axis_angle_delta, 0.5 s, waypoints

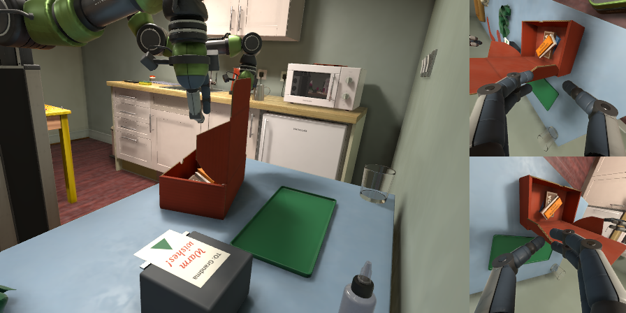R 629 -185 266, -4 59 -81, -21 79 58, 7, tips 0 -13 145, 12 11 146, -12 12 147. L 632 212 227, 0 -72 -69, -7 69 -72, 45, tips 0 32 145, 12 -30 147, -12 -32 146. Base. Camera 807 -713 358, -18 93 -31, 97 21 7

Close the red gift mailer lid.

right position: 2.9 12.6 8.7; rotation: -0.78 -0.38 0.49 33.6; gripper: 0.5; thumb: 0.0 0.1 0.0; index: 0.0 -0.1 0.0; middle: 0.0 -0.1 -0.1
left position: 3.6 -1.8 3.5; rotation: 0.82 0.39 0.42 9.0; gripper: 4.5; index: 0.0 -0.1 0.0; middle: 0.0 0.0 0.0
base: 0.0 0.0 0.0
